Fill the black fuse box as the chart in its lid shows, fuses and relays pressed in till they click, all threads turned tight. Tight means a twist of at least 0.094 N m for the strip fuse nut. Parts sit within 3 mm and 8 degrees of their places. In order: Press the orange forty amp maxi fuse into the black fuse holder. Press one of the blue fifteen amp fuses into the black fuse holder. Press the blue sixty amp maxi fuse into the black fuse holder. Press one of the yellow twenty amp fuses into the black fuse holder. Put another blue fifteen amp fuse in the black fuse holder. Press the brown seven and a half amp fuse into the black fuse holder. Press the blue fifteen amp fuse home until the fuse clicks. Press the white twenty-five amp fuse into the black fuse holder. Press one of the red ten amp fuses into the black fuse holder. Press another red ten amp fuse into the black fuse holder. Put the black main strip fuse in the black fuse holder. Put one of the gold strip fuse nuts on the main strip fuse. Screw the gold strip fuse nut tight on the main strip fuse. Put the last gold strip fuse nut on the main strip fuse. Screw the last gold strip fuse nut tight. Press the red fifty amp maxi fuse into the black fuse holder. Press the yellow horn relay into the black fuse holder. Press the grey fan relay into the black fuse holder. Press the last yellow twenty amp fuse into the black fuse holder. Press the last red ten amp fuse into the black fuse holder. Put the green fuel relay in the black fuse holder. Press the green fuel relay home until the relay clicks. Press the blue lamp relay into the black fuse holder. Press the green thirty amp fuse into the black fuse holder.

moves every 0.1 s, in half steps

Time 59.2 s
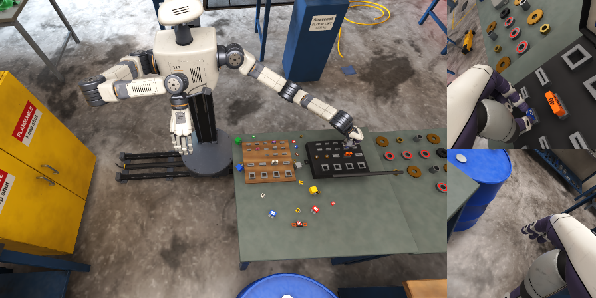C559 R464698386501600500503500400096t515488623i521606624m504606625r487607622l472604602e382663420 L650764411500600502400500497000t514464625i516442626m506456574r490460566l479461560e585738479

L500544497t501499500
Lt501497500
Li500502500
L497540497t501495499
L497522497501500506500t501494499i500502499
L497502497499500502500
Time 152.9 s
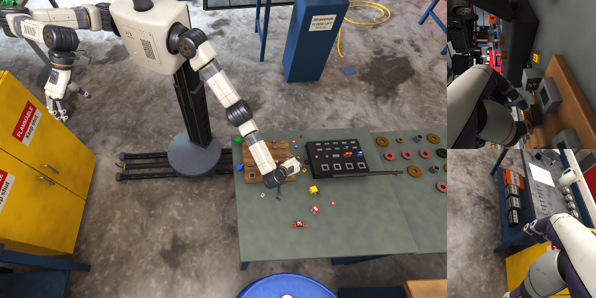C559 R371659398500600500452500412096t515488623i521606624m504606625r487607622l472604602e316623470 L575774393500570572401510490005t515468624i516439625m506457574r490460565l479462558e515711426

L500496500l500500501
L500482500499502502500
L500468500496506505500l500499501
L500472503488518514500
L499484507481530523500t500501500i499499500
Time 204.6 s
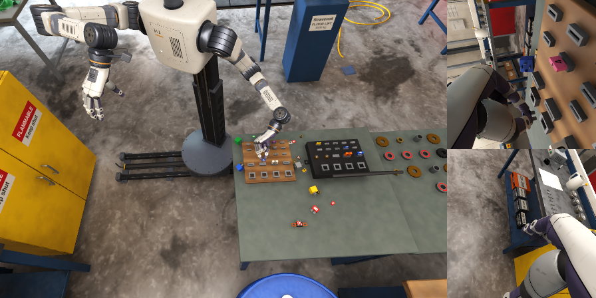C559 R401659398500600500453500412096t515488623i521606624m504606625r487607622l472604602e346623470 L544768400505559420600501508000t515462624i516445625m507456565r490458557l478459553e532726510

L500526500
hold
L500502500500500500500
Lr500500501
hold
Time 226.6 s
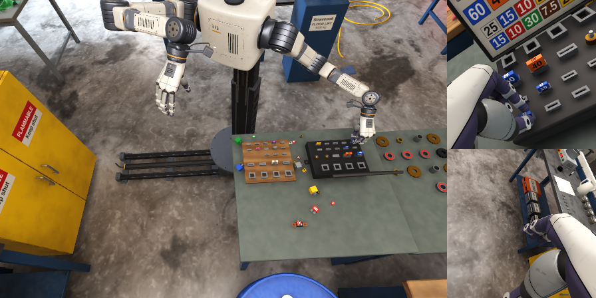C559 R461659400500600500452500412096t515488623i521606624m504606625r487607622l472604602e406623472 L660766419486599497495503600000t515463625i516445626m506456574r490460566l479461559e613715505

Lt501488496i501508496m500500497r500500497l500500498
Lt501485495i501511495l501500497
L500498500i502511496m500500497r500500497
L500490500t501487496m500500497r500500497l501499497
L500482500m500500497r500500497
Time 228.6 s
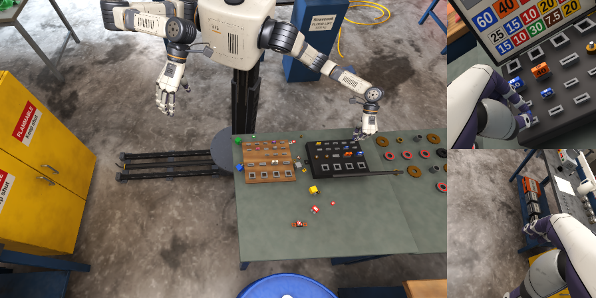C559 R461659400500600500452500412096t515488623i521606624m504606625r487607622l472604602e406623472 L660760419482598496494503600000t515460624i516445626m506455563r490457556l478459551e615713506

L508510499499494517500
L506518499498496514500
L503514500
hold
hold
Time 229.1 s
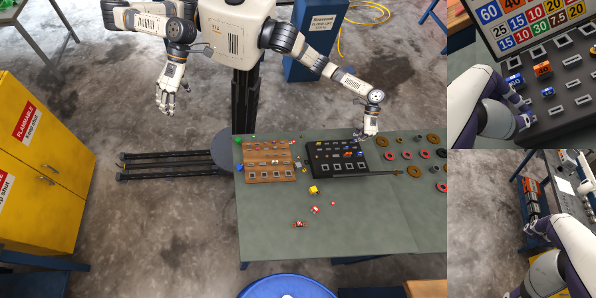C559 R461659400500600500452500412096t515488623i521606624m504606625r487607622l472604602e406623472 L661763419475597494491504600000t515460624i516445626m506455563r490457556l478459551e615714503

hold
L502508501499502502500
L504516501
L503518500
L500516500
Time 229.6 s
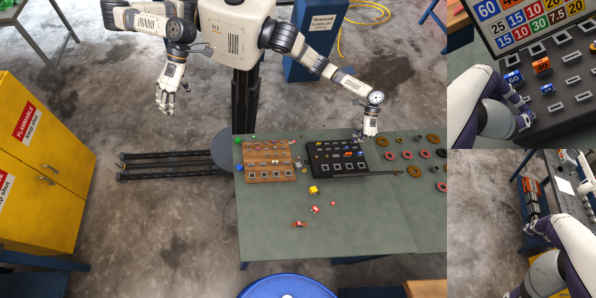C559 R461659400500600500452500412096t515488623i521606624m504606625r487607622l472604602e406623472 L661765419474596493492505600000t516460624i516445625m506455563r490457556l478459551e615714502

L499510502
L500508503500500500500
hold
hold
L507508504t502486495i503514494
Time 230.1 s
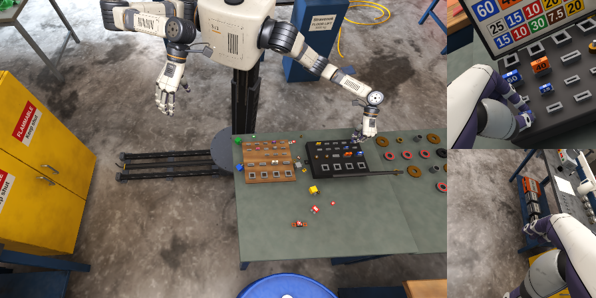C559 R461659400500600500452500412096t515488623i521606624m504606625r487607622l472604602e406623472 L661766419474596493492505600000t516460624i516445625m506455563r490457556l478459551e615715502

L512510505t502484494i503516493
Lt501484494
Lt500484494
L500512503
L495512503
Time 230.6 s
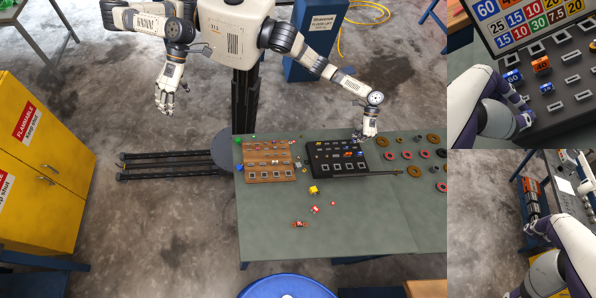C559 R460659400500600500452500412096t515488623i521606624m504606625r487607622l472604602e406623472 L661766419474596493492505600000t517460624i517445625m506455563r490457556l478459551e615715501

hold
L500508503
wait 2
L502504501
L503498500500500500500t501489496i502511495
Lt500496499i500504499
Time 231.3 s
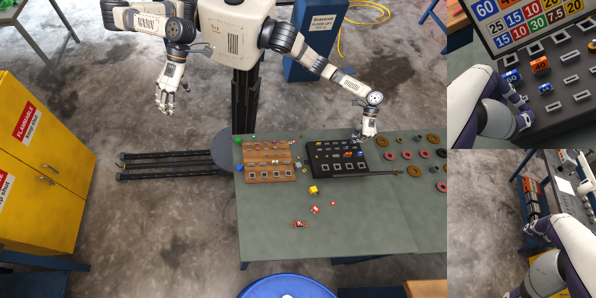C559 R461659400500600500452500412096t515488623i521606624m504606625r487607622l472604602e406623472 L661766420474596493492505600000t516460624i517445625m506455563r490457556l478459551e615715502

Lt500501500i500499500
Lt500503500i500497500
Lt500505500i500496500
Lt499508500i499493500m500502503r500502504l500500503
Lt499506500i499495500m500501504r500501503l500501503
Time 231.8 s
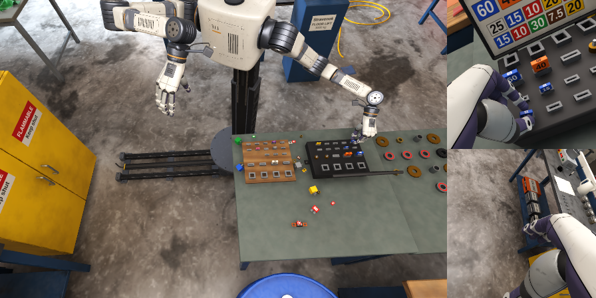C559 R461659400500600500452500412096t515488623i521606624m504606625r487607622l472604602e406623472 L661766420474596493492505600003t516466624i516440625m506455563r490458557l478459552e615715502

Li499498500m500501507r500502507l501502506
L500496500r500500504l501501503
L500484500500496500500r500500504l500500503
L500472500503490500500m500500502r500500502l500500502
L499476502508472496500m500500502r500500502
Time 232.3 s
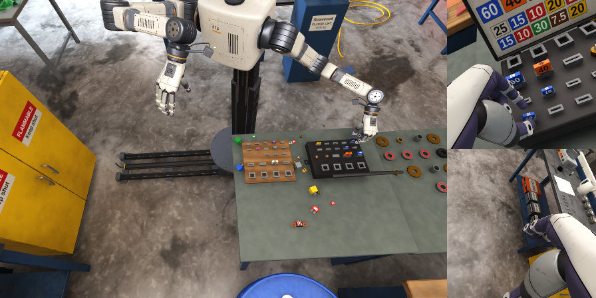C559 R461659400500600500452500412096t515488623i521606624m504606625r487607622l472604602e406623472 L661763420474596493489504599007t515469624i515438625m506457570r490459564l478460557e615714503

L497486500514454493500t500495500i501505500m500500504r500501503l501501502
L497494500516444493500
L497494497515438494500t500495500i501505500e472516515
L497494497514436493500t500499500
L497494497513436490500t500494498i500506498m500500499r500500499l500500499
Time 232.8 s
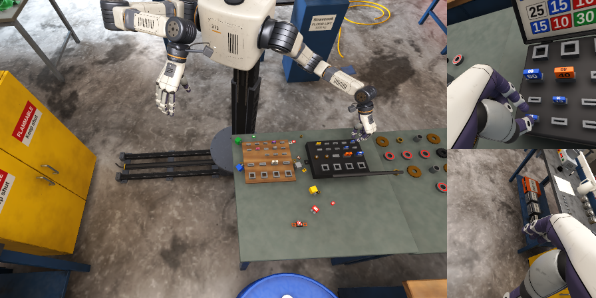C559 R461659400500600500452500412096t515488623i521606624m504606625r487607622l472604602e406623472 L660760420483598495442494581000t515464624i516443626m507457574r490460566l479461559e608717509

L498494499513436490500t500498499i500503499m499500500l501500500
L500496500512436492500t500493498i501506498m500500498r500500498l500500499
L498496499509436492500t501490497i502509497m500500497r500500497l501500497
L497496500509434489500t501489496i502510496
L497496500509436489500t500504501i499496501m500500502r500500502l500500502
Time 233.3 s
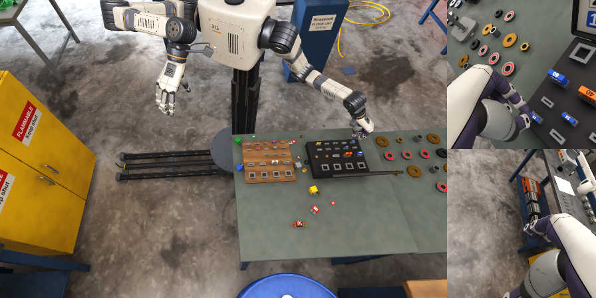C559 R461659400500600500452500412096t515488623i521606624m504606625r487607622l472604602e406623472 L660759420494600498406495534000t515459623i517448624m506457571r490460563l479461557e600726500

L498496499508440491500t500501500i499500500m500500502r500500502l500500502
L498502499504454493500m500500499r500499499l500499500
L500510500502470494500t500497499i500504499
L502508501503484497500t501492498i502508497m500500497r500500497l501500497
L500504500t501489497i502510496m500500497r500500497l501499498
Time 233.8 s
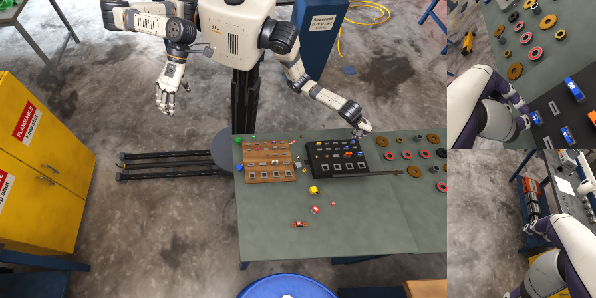C559 R461659400500600500452500412096t515488623i521606624m504606625r487607622l472604602e406623472 L660759419500600500400500497000t515460623i517448624m506457571r490459563l479460557e596731490

Lt500497499i500502499m500500497l501499498
Lt500503501i499496501m500500505r500500502l500500503
L500500500500502500500t499510501i498489501m500500503l500500503
L500494500500512500500t500509501r500500502
L500488500500524500500m500500502r500500502l500500502
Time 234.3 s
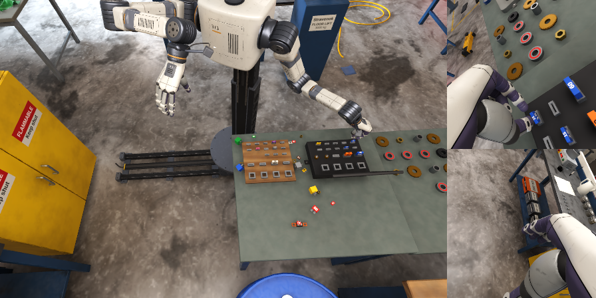C559 R461659400500600500452500412096t515488623i521606624m504606625r487607622l472604602e406623472 L660759419500600500400500500003t515466624i516440625m506456572r490459564l479460558e596731491

L502482501501538498500m500500502r500500502
L500476500501550498500
L500472500501558498500r500500501l500501500
L500472500501560498500
L500472500501562498500
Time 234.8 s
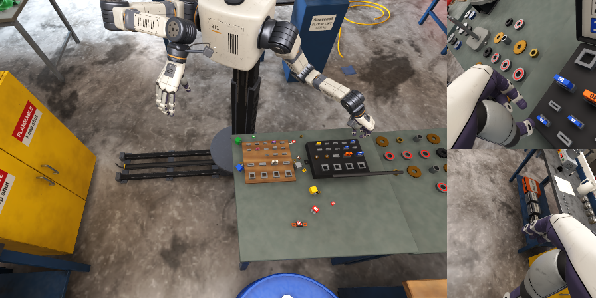C559 R461659400500600500452500412096t515488623i521606624m504606625r487607622l472604602e406623472 L660753419502600501410501544006t515469624i515437625m506456574r490460566l478461559e602724503

L501474498501560498500
L501482498503560497500
L500492500503560497500
L500502500501560498500
L500512500503560500500e527462517
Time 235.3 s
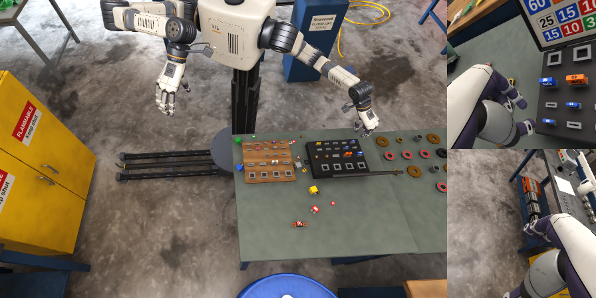C559 R461659400500600500452500412096t515488623i521606624m504606625r487607622l472604602e406623472 L660749419505600502448501585006t515469624i515437625m506456574r490460566l478461559e612711514

L500520500503560500500e519482503
L500526500503556500500e517486496
L500530500501542498500e515488494
L498530499501526498500
L498520499501512498500
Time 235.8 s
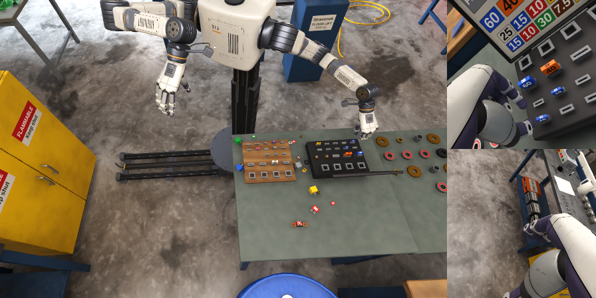C559 R461659400500600500452500412096t515488623i521606624m504606625r487607622l472604602e406623472 L661756419507600502488499599006t515469624i515437625m506456574r490460566l478461559e616707513

hold
hold
hold
L496518505492500494500
L492536506485500487500
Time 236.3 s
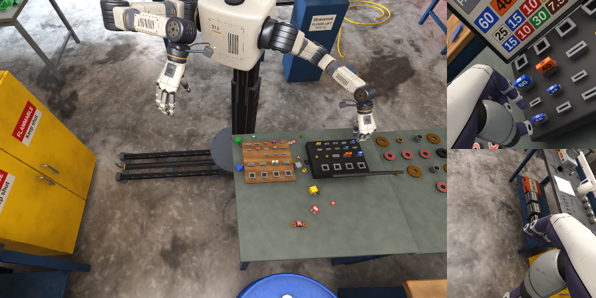C559 R461659400500600500452500412096t515488623i521606624m504606625r487607622l472604602e406623472 L660760419510599498490503599006t515469624i515437625m506456574r490460566l478461559e615708514

L491542505488500490500
L494534501494500495500
L500520500
hold
hold
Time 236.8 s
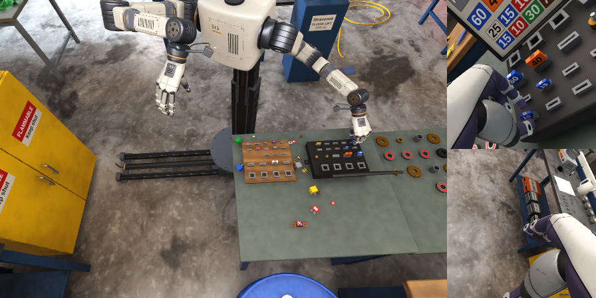C559 R461659400500600500452500412096t515488623i521606624m504606625r487607622l472604602e406623472 L659765419514599494490508599006t515469624i515437625m506456574r490460566l478461559e609712515

Lt500495500i501504500
hold
Li500504500
Lt500496500i500504500
Lt500496500i500504500
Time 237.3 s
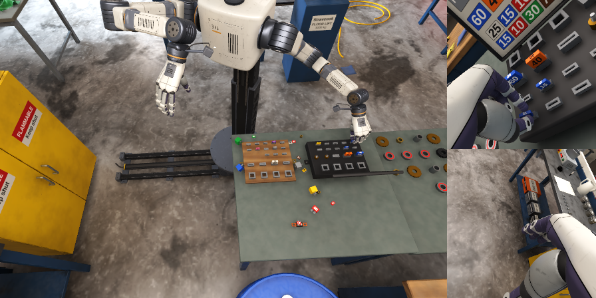C559 R461659400500600500452500412096t515488623i521606624m504606625r487607622l472604602e406623472 L659765420514599494490507599000t515463624i516443625m506456574r490460566l478461559e609712515

Lt500496500i501504500
hold
Lt500496498i501505498
Lt501491496i501509496m500500497r500500497l501499498
Lt501488495i502512495
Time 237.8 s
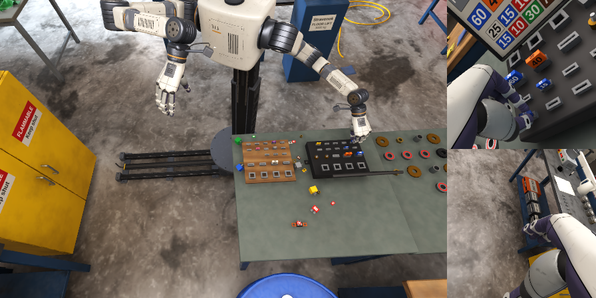C559 R461659400500600500452500412096t515488623i521606624m504606625r487607622l472604602e406623472 L659765420514599494490507599000t515461624i516445625m506456572r490460564l479461558e609712515

Lm500500497r500500497l501499497
L500492500m500500497r500500497
L500480500m500500497l500500498
L500468500m500500497r500500497l500500498
L500464500
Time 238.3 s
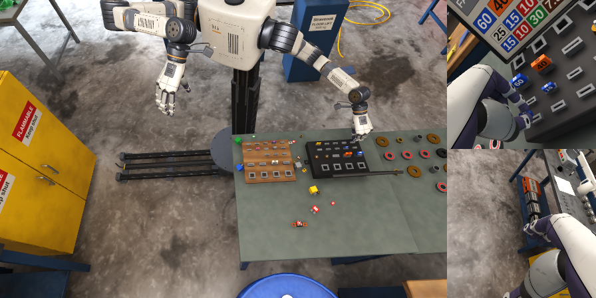C559 R461659400500600500452500412096t515488623i521606624m504606625r487607622l472604602e406623472 L659760420514599494490507599000t515460624i517445625m506456568r490460560l479460555e610711516

L500474500m500500497r500499497l500499498
hold
Lm500500497r500499498l500499498
hold
Lt502489496m500499498r500499498l500499498
hold
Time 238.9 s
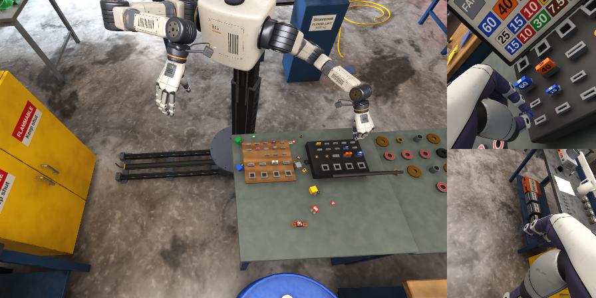C559 R461659400500600500452500412096t515488623i521606624m504606625r487607622l472604602e406623472 L659758420514599494490507599000t515460624i517445625m507455564r490458557l478458551e611710516

L500498500t501495498i501506498r500499500
L500494500t499500500i500501500m500501501r500501501l500501501
L500494500t500502500i500498500
Lt500504500i500496500
Lt500504500i499496500
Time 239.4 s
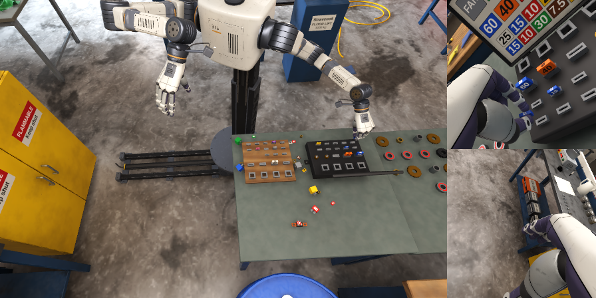C559 R461659400500600500452500412096t515488623i521606624m504606625r487607622l472604602e406623472 L659757420514599494490507599000t515464624i517442625m507456565r490459557l478459552e611709517

Lr500500501
Lt500503500i499497500m500501503r500501503l500500503
Lt500503500m500500507r500501506l501501503
Li499498500
L494500498501506498500t500498500i500502500m500499506r499500505l501501505
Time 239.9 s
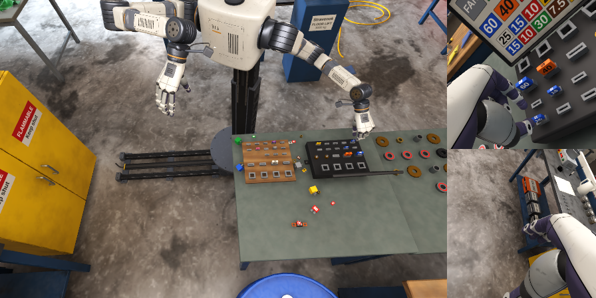C559 R461659400500600500452500412096t515488623i521606624m504606625r487607622l472604602e406623472 L659758420514599494490507599005t515468624i516438625m507456571r490460563l479460555e611709517

L483500496501518498500t501492498i501507498m500500502r499499502l500501503
L467502493506532499500t500499500i500501500m500500503r500500502l500501504e504500493
L448504491507548501500t500496499i500504499m499500500r500499500l500500501e506508484
L438504487509558502500t499502501i499498501m500500501r500500501e517498483
L435504487510562501500t500496499i500504499m500500499r500500499l500500499
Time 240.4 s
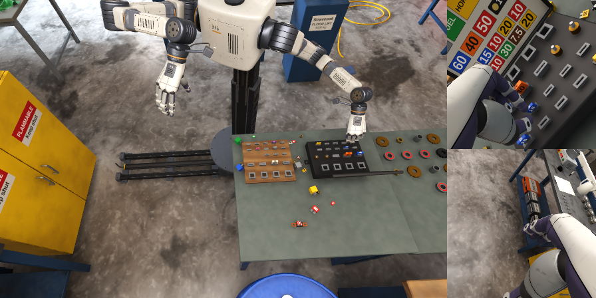C559 R461659400500600500452500412096t515488623i521606624m504606625r487607622l472604602e406623472 L647758417512599495529502596000t515464623i516442625m506456573r490459565l478461559e613709514

L435502485510562501500t500504501i500497501m500500501r500500501l500500501
L433504486509562502500t500498500i500503500m499500500r500501500l501500500
L433504486509564502500t500503501i500497501m500500501r500500501l501500501
L435504487507564501500
L435502487507562501500
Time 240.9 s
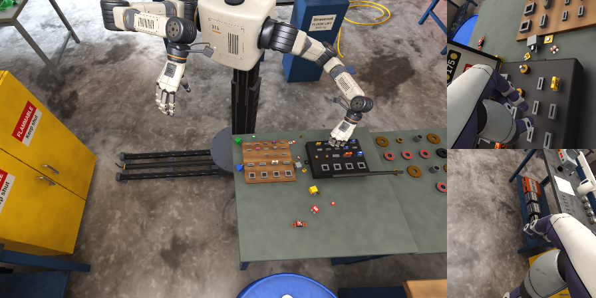C559 R461659400500600500452500412096t515488623i521606624m504606625r487607622l472604602e406623472 L629759413510599496578495563001t515465624i516441625m506456574r490460566l479461560e622704506

L433502486507562504500
L433504486507564504500
L435504485506564502500
L435504485506562502500
L433504486506562502500
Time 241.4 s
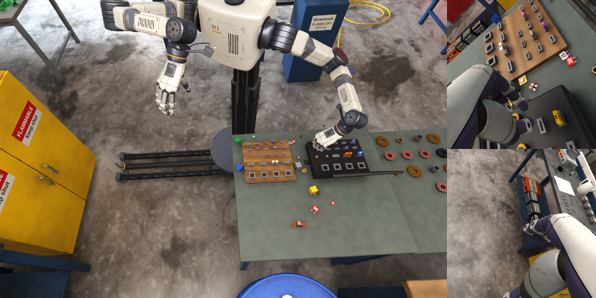C559 R461659400500600500452500412096t515488623i521606624m504606625r487607622l472604602e406623472 L611760409506600497600495508002t515466624i516441625m506456574r490460566l479461560e630701490

L433502486506562502500
L435502487505562504500
L435504487505564504500
L436506486503562503500e509478408
L446514486503562503500e505474410
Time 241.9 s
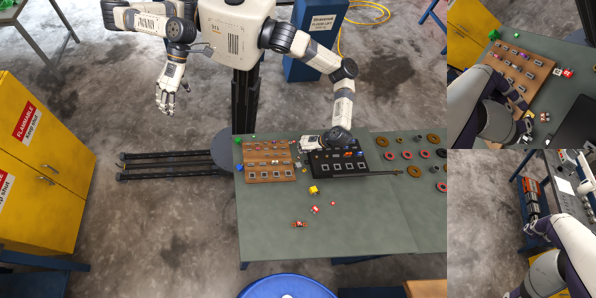C559 R461659400500600500452500412096t515488623i521606624m504606625r487607622l472604602e406623472 L595761406503600499590497457002t515466624i516441625m506456574r490460566l479461560e634698469

L465532492503562505500
L483544496502550504500
L496546499500532503500
L499534502502518501500
L500516503
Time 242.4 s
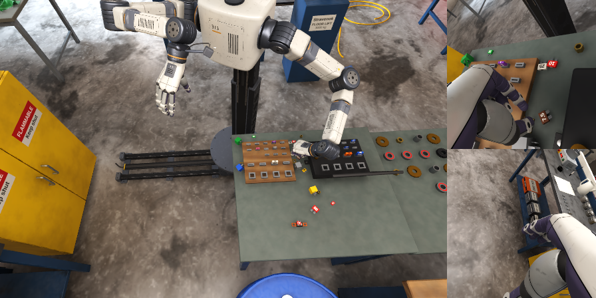C559 R461659400500600500452500412096t515488623i521606624m504606625r487607622l472604602e406623472 L590771405500600500566500425002t515466624i516441625m506456574r490460566l479461560e631698454

L500504500500502500500
hold
hold
hold
L506518505500498500500
L512534510
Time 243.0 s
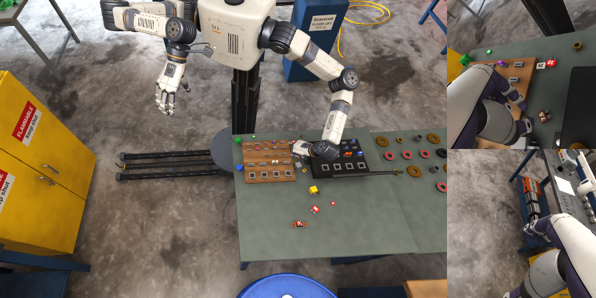C559 R461659400500600500452500412096t515488623i521606624m504606625r487607622l472604602e406623472 L591773405500600500566500425002t515466624i516441625m506456574r490460566l479461560e631699454

L511538509499498502500
L506532502
L500518500
L500506500
hold
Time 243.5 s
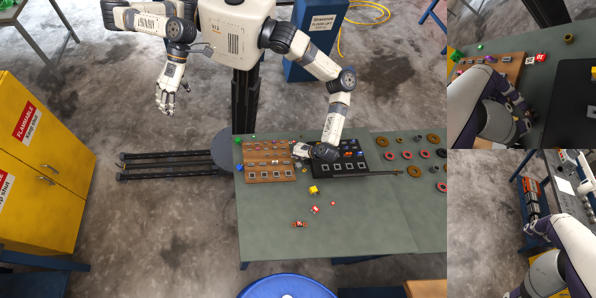C559 R461659400500600500452500412096t515488623i521606624m504606625r487607622l472604602e406623472 L592779406499600500567500426002t515466624i516441625m506456574r490460566l479461560e629701455

Li499500500
Lt500496500
hold
hold
Lt500496500
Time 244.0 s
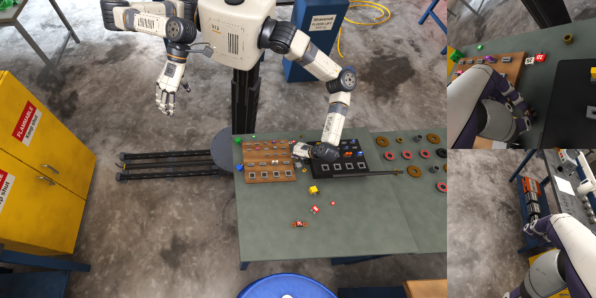C559 R461659400500600500452500412096t515488623i521606624m504606625r487607622l472604602e406623472 L592779406499600500567500426000t515463624i515440626m506456574r490460566l479461560e629701456

Lt500496500
Lt500495500
Lt500495500
Lt501495498i501506498m500500499r500500499l500500499
Lt501490496i502512497m500500497r500500497l500500498
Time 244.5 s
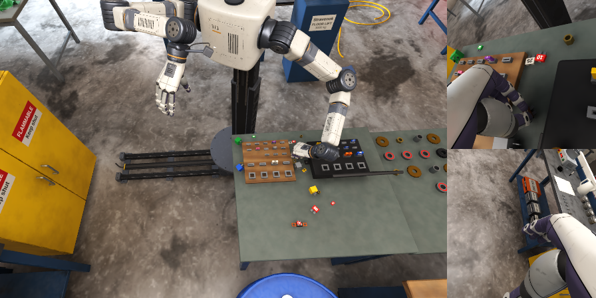C559 R461659400500600500452500412096t515488623i521606624m504606625r487607622l472604602e406623472 L592779406499600500567500426000t515458624i516441625m506456574r490460566l479461559e629701455

Lt502487494i503515495l500500497
L500500500t501487495m500500497r500500497
L500494500m500500497r500500497l501499497
L501482498m500500497r500500497
L501470498m500500497r500500497l501499498
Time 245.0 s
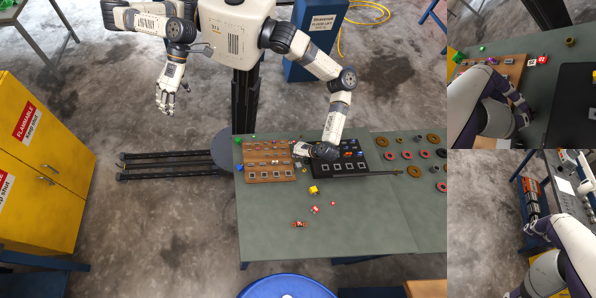C559 R461659400500600500452500412096t515488623i521606624m504606625r487607622l472604602e406623472 L592776406499600500567500426000t514459624i517443625m507456569r490460561l479460555e630700456

L500464500m500500497r500500497l500500498
L499476502
Lm500500497r500499497l500500498
hold
hold
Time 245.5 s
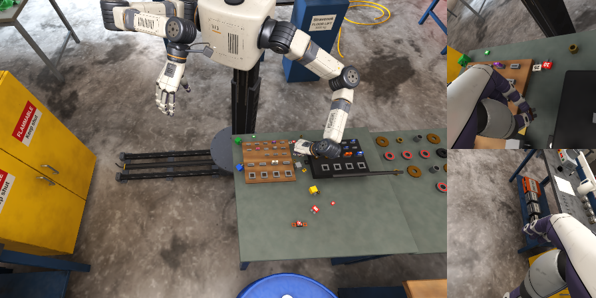C559 R461659400500600500452500412096t515488623i521606624m504606625r487607622l472604602e406623472 L592772406499600500567500426000t514459624i517443625m507456565r490459557l479460552e632698456

Lm500499498r499499499l500499499
L500496500500498500500
L498484499500488500500
L494472495500476500500r500498499l500499499
L477472481501458498500
